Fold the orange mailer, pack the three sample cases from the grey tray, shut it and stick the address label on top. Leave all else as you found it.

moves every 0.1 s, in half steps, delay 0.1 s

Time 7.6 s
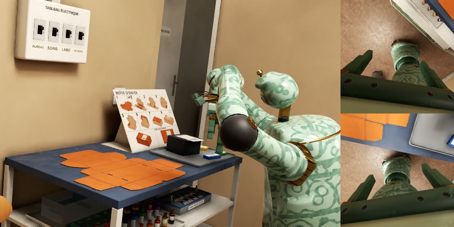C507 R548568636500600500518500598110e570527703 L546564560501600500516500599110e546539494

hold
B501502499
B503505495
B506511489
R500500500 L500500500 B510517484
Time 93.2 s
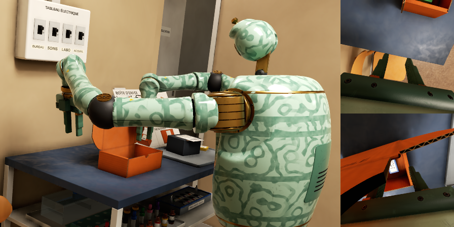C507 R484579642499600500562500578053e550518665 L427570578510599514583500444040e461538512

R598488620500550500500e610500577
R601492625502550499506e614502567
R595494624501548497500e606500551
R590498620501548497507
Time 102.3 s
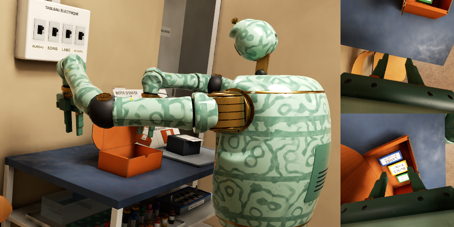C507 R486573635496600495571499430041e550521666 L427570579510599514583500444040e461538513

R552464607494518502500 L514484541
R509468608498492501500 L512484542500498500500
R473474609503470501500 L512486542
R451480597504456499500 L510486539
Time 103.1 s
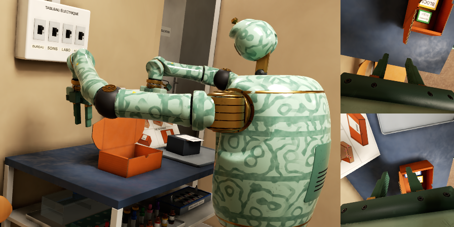C507 R484562670495600492584500445041e559514673 L431565593510599514584499445040e462533526

hold
hold
R490504485500500500497 L515502514500500500497
R481508472500500500495 L528506529
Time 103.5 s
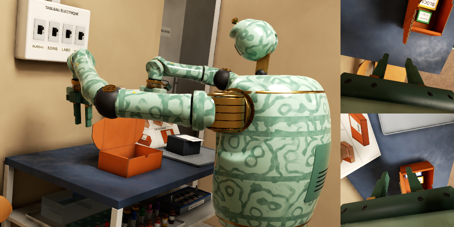C507 R484562670495600493584500445041e559514672 L431565593510599514584500445040e462533526

R476510465 L532508536
R474508467 L531508537500500500497
R476506465 L532506536
R477506467500500500464 L530506533500500500466
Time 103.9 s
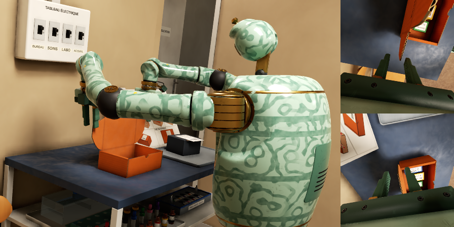C507 R479564664495600493584500445036e554515669 L438567601510599514584499445034e463534530

R486504480 L520504522
hold
hold
R497502492
L506500508503500501500
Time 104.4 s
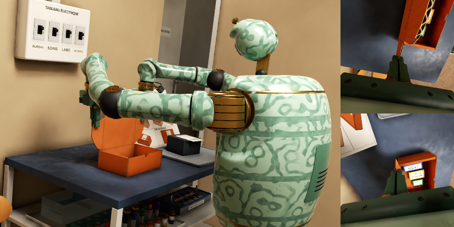C507 R477565661496600493584500445002e551515666 L440567604509599513584499445002e463534533

R499502491498502501500 L507500507503498501500
R502502489498518501500e506510508 L512500504503482501500
R506500484498538501500e512514514 L517500503503462501500
R510500479498558501500 L523500501503444501500
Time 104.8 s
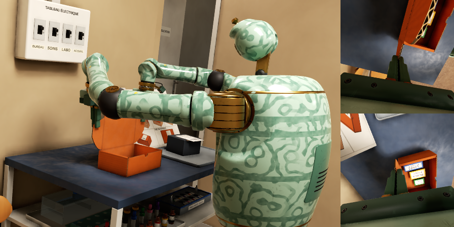C507 R477565661495600494578500438002e552516667 L441567603508599514588500453002e463534532

R510500476498568501500 L526502502503432501500e495502475
R509500472498574501500 L531502503503426498500
R507500471498574501500 L531502506504426499500
R506500469499574503500 L530502508504426499500
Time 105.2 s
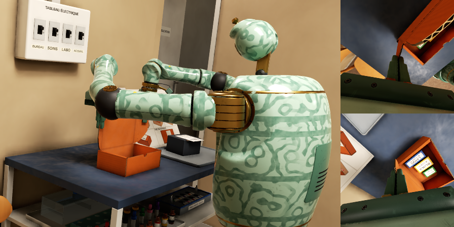C507 R480565657492600498539501408002e555518670 L445567603499599516600501501002e462534526

R503500469499574503500 L528502509503426501500
R501500470499576503500 L528502512503424501500
R498500470499578503500 L526502513506422501500
R497500471498576504500 L525502515507422503500
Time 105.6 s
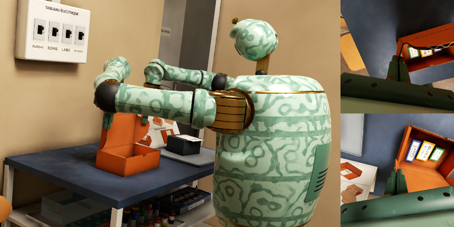C507 R481566652489599503485502401002e555519671 L450568604489598515585501553002e461529525

R498502472500572507500 L522504514508428504500
R508510473506556520500 L527510503517444517500
R519516472516536533500 L532518490526464531500
R531522474523514540500 L535524480530486540500e491526455
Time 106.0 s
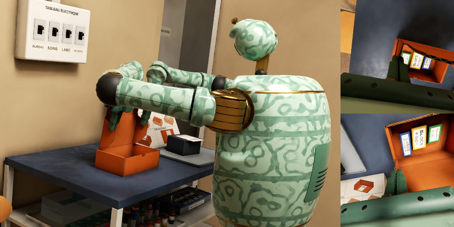C507 R481567647481597513443500418002e555521670 L455569606474595516552500585002e462524526

R535526476527500542500 L533530477528500544500e493538459
R532530480530494543500e533506523 L528534478526508548500
R529532482531492542500e521484512 L524534478525508546500
R524530481527492535500e504458499 L522532482520506540500
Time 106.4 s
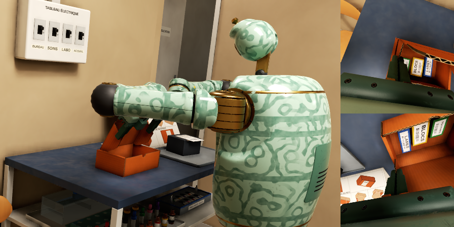C507 R487573643453582532442499418002e562525677 L462575602446577534552499585002e460531518

R519526485521494527500e484416477 L515526487517504532500
R512516492511496516500e482426474 L508516494511504519500
Re494460487
L501500502498500501500
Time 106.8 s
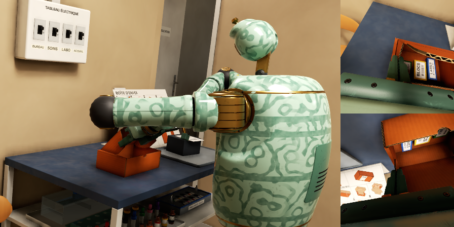C507 R490578641439568541445500417002e561513674 L464580599434562544555500583002e461539515

L501498502
hold
R500500500500500500516
hold
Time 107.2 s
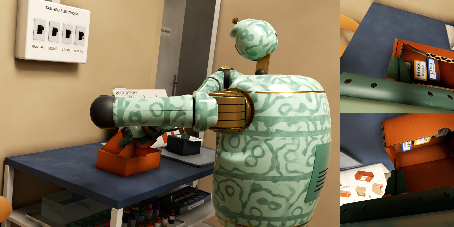C507 R490578641439568540445500417002e561511673 L464580600434562543555500584002e461539515

R500498500
hold
R503494498
R520478486
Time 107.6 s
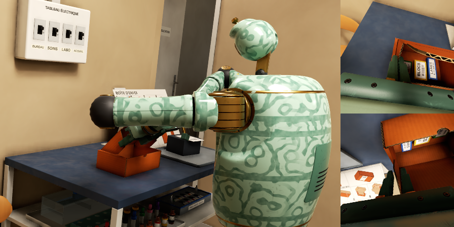C507 R490578641439568540445500417018e561511673 L464580600435562543555500584002e461539515

R536462485499500498500 L500500500
R534458525494500492500 L502504499505500507500
R519466572490500482497 L505508497508500512500
R489474593485502474500 L506514498510500515500
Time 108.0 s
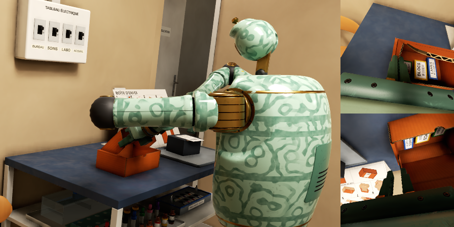C507 R496571643441571538445500416017e566507675 L464580599433559544555500584002e461539515

R460476583479502470511 L507518495510500515500
R433488547482500474500 L505518494511500516500
R414506513485500479527 L505518494511500516500
R405530478490500485500 L505516497510500515500
